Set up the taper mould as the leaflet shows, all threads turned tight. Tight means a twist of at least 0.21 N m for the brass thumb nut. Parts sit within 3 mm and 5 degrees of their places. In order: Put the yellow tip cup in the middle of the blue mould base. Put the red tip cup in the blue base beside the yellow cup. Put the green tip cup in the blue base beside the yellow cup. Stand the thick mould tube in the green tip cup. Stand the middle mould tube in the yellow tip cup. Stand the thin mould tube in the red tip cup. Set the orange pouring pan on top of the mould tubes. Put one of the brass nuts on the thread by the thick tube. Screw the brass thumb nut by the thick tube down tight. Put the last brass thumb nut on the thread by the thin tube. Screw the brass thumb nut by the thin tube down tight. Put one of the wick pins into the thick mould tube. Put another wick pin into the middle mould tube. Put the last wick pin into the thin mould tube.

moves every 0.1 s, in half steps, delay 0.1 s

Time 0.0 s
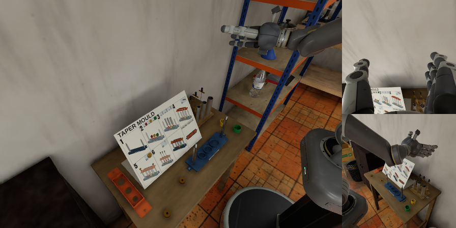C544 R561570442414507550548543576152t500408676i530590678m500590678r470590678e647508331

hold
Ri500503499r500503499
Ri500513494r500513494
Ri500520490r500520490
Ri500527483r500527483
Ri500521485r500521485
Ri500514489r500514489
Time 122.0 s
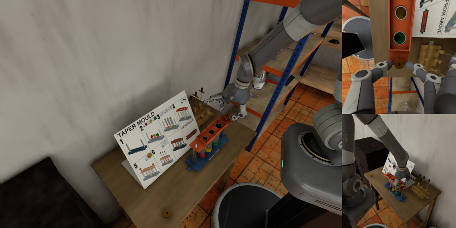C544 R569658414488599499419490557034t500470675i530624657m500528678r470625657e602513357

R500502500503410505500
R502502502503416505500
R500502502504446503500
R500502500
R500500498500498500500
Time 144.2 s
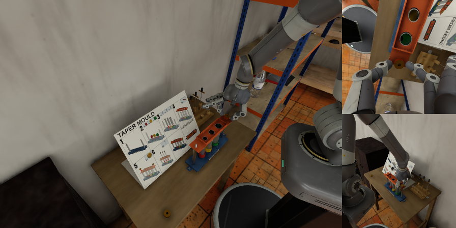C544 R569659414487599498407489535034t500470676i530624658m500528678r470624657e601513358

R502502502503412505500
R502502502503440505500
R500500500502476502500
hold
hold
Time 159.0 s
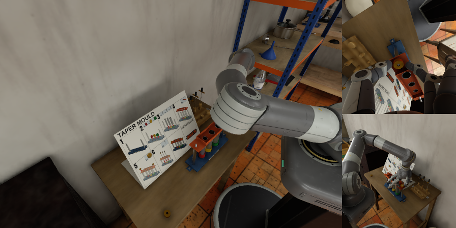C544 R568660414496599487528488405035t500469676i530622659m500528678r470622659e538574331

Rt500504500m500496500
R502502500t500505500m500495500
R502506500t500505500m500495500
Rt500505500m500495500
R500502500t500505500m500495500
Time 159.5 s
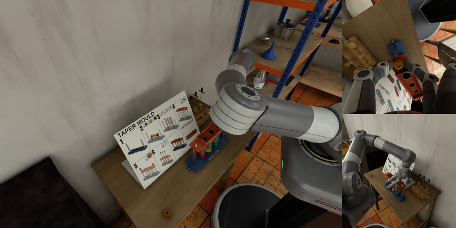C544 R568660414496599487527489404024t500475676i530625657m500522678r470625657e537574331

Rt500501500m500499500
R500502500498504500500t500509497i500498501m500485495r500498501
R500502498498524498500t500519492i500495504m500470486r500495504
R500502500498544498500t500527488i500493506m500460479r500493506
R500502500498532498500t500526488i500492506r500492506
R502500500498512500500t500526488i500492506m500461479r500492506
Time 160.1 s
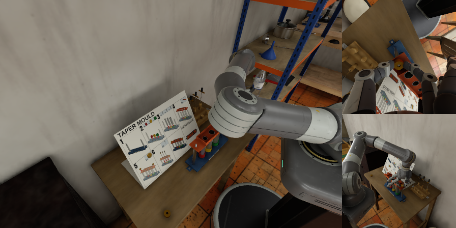C544 R568660414495599487507488401019t500477675i530619662m500520678r470619662e536578332

Ri500492506r500492506
Ri500492505r500492505
R500500500498506500500i500492505r500492505
R500500500498522498500i500492505r500492505
R502500498498536498500i500492505r500492505
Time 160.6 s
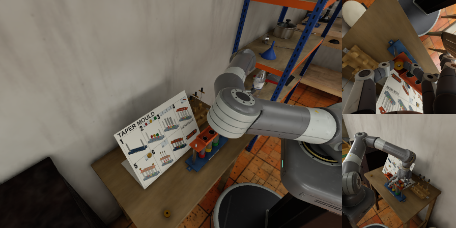C544 R568660414494599487503487401019t500478675i530606671m500520678r470606670e536579332

R500500498498526498500i500493504r500492504
R502500500498512500500
hold
R498500500i500498500r500497501
hold
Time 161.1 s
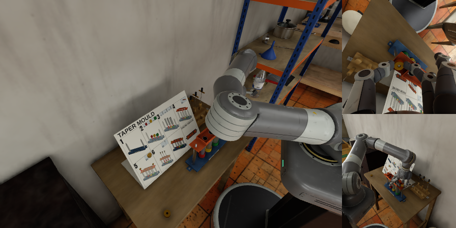C544 R569660414493599487489486402020t500477675i530597675m500521678r470595676e535581332

Ri500498501
Rt500514495i500500501m500478491
R498498500t500501500i500501500m500499500r500501500
Rt500498500m500501500
Rt500498500m500502500
Rt500497499m500503499
Rt500495500i500508496m500505500r500508496
Rt500494500i500516490m500505500r500517490
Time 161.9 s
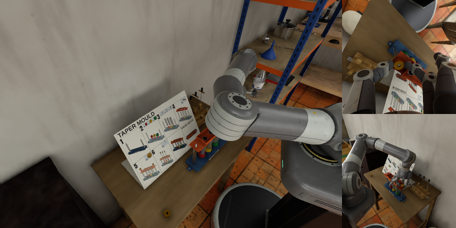C544 R568660414493599487488486402028t500473675i530598675m500524678r470597676e535581332

Rt500496500i500520487r500520487
R500484498500496500500m500502500r500516489
R497464495500490500500i500511491r500512491
R484462483500468500500t500500501i500507494m500501500r500508494
R471474469502442498500r500505496
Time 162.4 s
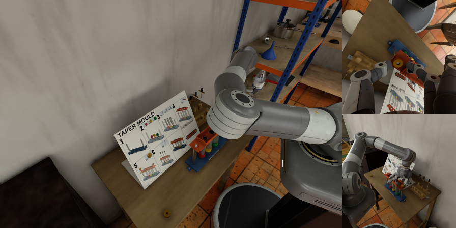C544 R568655413494599486494486401037t500469675i530620661m500529678r470621660e538575329

R455484452502428498500
R447488441502426500500
R442490434502426500500i500501499
R439490427502426500500
R434492422502428500500
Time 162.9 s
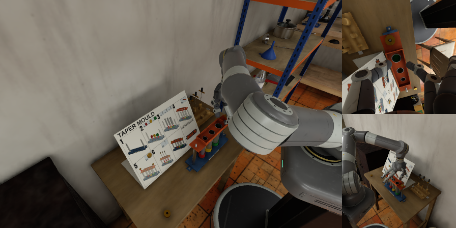C544 R555651398504599488558488419038t500469676i530624657m500529678r470624657e548566306

R434496420502428500500
R434500420500428500500
R434500418500428502500
R435502416500428502500
R437506417502430502500
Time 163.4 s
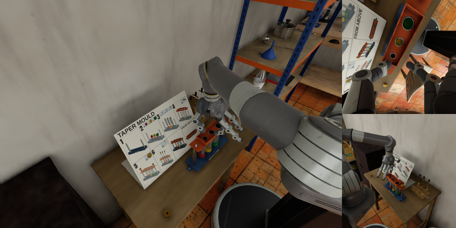C544 R536650376509599494596489476038t500469676i530624657m500529678r470624657e563561287

R439508417502430502500
R439510417500430502500
R439514417500430502500e537496470
R439516417500430502500e533500473
R441520417500428502500
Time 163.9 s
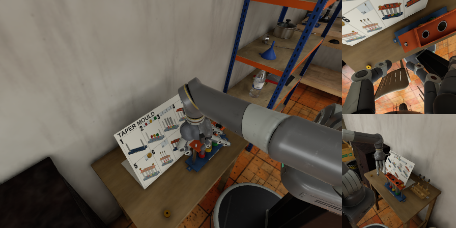C544 R519654353510599503590490542038t500469676i530624657m500529678r470624657e575560277

R444524420499428504500
R446530422499428504500
R448534423500426502500
R451540425500426502500
R455546430500428502500e501508494
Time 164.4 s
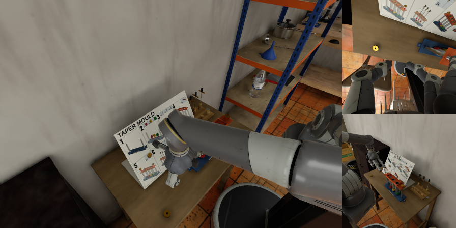C544 R504662331505600508541491591038t500469676i530624657m500529678r470624657e579559275

R460554437498428502500e495514495
R465564444498428502500
R473574455497430504500
R481582468497434504500
R489574482498450502500
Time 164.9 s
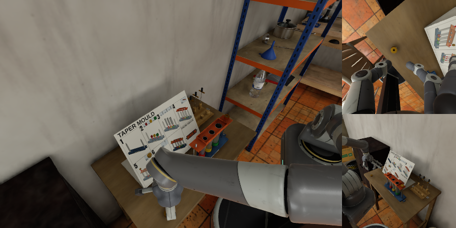C544 R494679315499600508473492596038t500469676i530624657m500529678r470624657e574564275

R495560493500468502500
R500534502500484502500
R501512504
hold
hold
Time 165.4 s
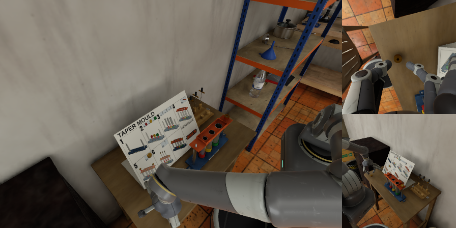C544 R493690313497600507453492588038t500469676i530624657m500529678r470624657e571566276

R502516500t500503500m500497500e497514493
R504532501t500505499i500499501m500494499
R502540500t500502500i500501500m500498500
R500536502
R500524502m500501500
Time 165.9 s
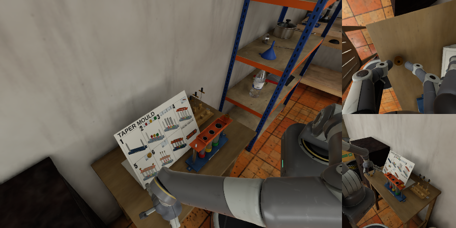C544 R493697313497600507453492588031t500472676i530625656m500526678r470624657e569571275

R502514500
R500506500
R500502500
hold
hold
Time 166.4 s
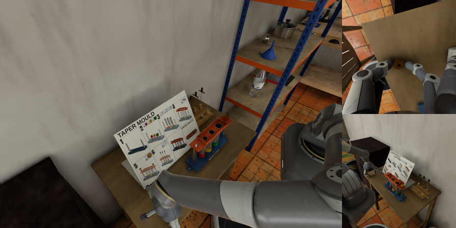C544 R493700313496600507453492588032t500471676i530624658m500526678r470624657e568572275

R500500500t500505500m500496500
R500502500t500506500
Rm500495500
R500498502500498500500t500506500m500495500
R502484502500492500500t500501500m500499500
R503468505500484500500t500504498i500499500m500495498r500499501
R508448513500462500500t500506497i500496504m500490496r500495504
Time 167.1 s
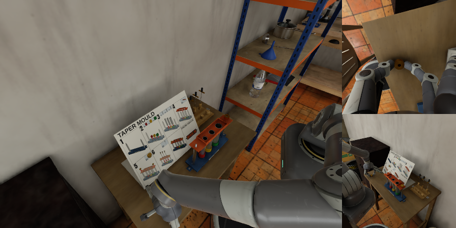C544 R493697313496600507450492586023t500476677i530624658m500523679r470624657e569569276

R516432527500440500500t500507497i500492507m500490496r500491508e514420539
R523420542500430500500t500507498i500492506m500490497e518406554
R530416552500428500500i500491506r500492506e522400566
R533416560500428498500i500493505r500492506e524402577
R534420564500428498500i500492505r500492505e527410581
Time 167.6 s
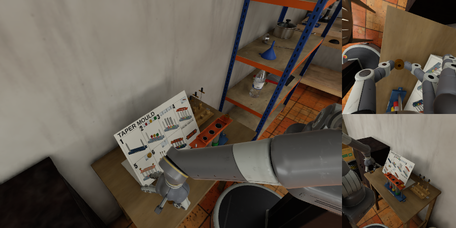C544 R499678323492600503410492543021t500477676i530611668m500522678r470614666e575543292

R536426567500428498500i500492505r500493504
R539430569502428498500
R540436576502428498500i500495503r500494503
R542442578500426498500i500496502r500493504
R542450578500426498500
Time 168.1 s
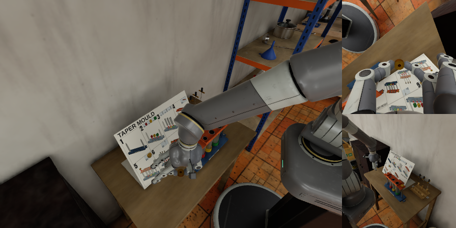C544 R509658342492600498404491475021t500477676i530602673m500522678r470603672e585522318

R542458580500426498500i500498501r500494503e533466572
R542468578500424498500i500497501r500497501e526476561
R541478574500424498500e519482556
R537490571502426498500i500497501r500498501e510490548
R532502562500430500500i500497501r500498501e500496536
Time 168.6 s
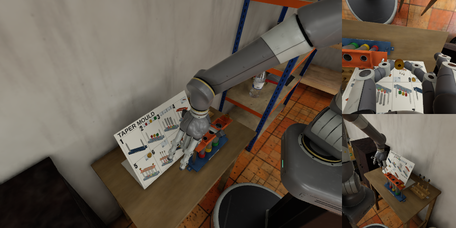C544 R521649363495600493444492417021t500477676i530597675m500522678r470597675e592516336

R522520540500450500500
R511532520502472498500
R503524507502488498500
hold
hold
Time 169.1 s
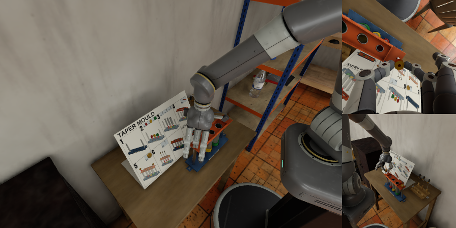C544 R525654371498600492475492404021t500477676i530595676m500522678r470595676e588517339

hold
R500502500498500500500t500508498i500501499m500487496r500501499
R502504500t500513495i500503499m500480492r500502499
R502504500t500515494i500502499m500477491r500501499
R500504500i500500501m500477491
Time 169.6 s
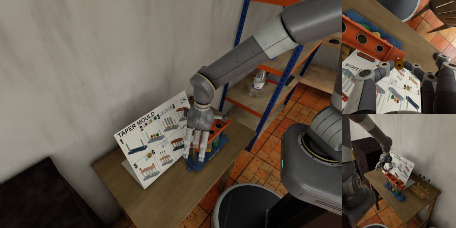C544 R525655371498600492474491404020t500478676i530597675m500521678r470596676e588517339

R500506500i500498501r500499500
R500508500r500499501
R500510500
R500512500
R500512500
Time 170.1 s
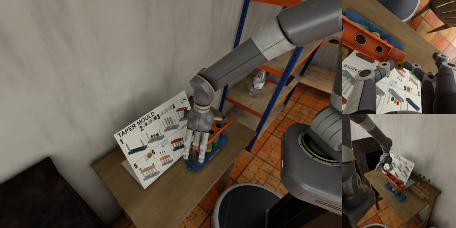C544 R525657371498600492474492404020t500478675i530595676m500521678r470595676e586518339

R502510500
R502506500
R500504500
hold
hold
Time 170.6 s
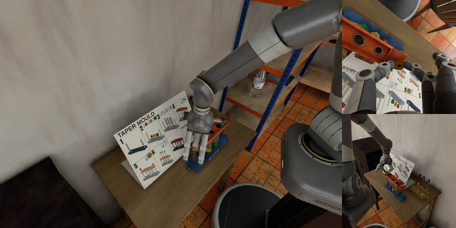C544 R525659371498600492474491404020t500478675i530595676m500521678r470595676e584519339

hold
hold
R502498498500544500500t500522491i500501499m500467484r500501499
R504498499500588500500t500526488m500461479
R505498497502602500500e504502460
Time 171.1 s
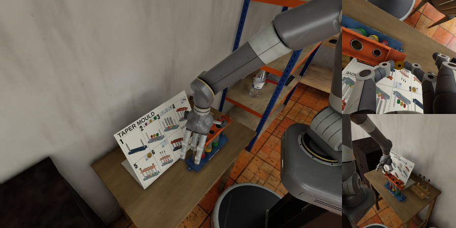C544 R525659371496600493445492417019t500478675i530595676m500521677r470595676e585519337

R505498497502602498500i500499500m500461479r500499500
R503498496502604498500i500499501m500460479
R503498496502604500500e498512441
R503498494504604501500
R503498494504606499500
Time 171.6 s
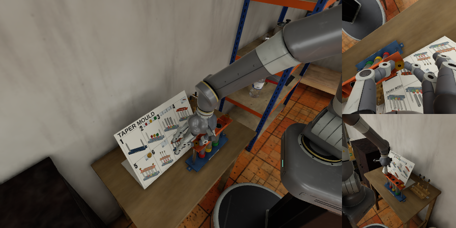C544 R525659370493600502400493499019t500479675i530595676m500521677r470594676e584522322

R501498496504608501500e484540410
R501498496506608501500
R501498496506608501500
R501498496504608503500
R499498496504608503500e471576418
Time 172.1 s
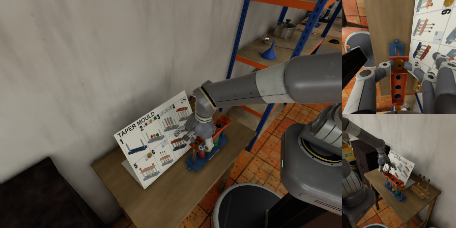C544 R525659370498599511448490585019t500479675i530595676m500521678r470594676e578536298

R498498498504608503500
R498498498504608503500
R498498498503608505500e470584450
R498498500503608505500
R498498500504608503500
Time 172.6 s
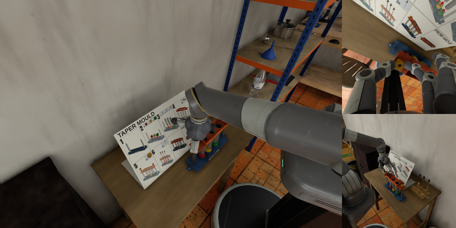C544 R525659370507599511546487588019t500479675i530595676m500522678r470594676e570558283

R500498500504608503500
R500498502504608503500
R500498502504606503500e469570493
R502498502504606503500
R502498502504608503500
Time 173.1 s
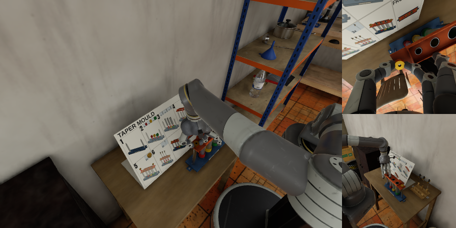C544 R524659370512599504599488505019t500479675i530595676m500521678r470594676e561577280

R502498502502608502500
R504498501502606502500
R504498501504606503500
R504498501503608505500
R504498501503606505500e485570508
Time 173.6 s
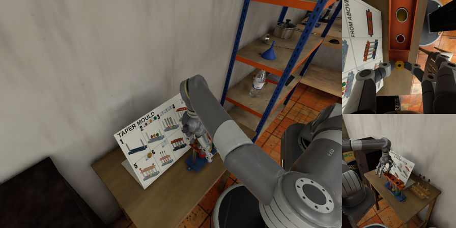C544 R525659371508600496556493417019t500478675i530595676m500521678r470594676e555594281

R502498500502574502500
R502498500500530500500
hold
R502498500500500500500
hold
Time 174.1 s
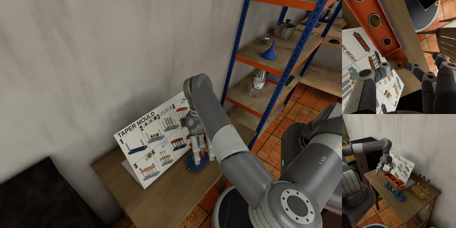C544 R525659371506600495525493403019t500478675i530595676m500521678r470594676e554601282

Rt500523490m500464482
Rt500511496m500483493
Rt500499500m500500501
R500494498502494498500t500498500m500501500
R501492496505488497500t500498500m500503500
R501494496503456494500t500497499m500503499
R500498498499416494500t500496500i500511494m500505500r500511495
R498498500495392495500t500496499i500519490r500517491
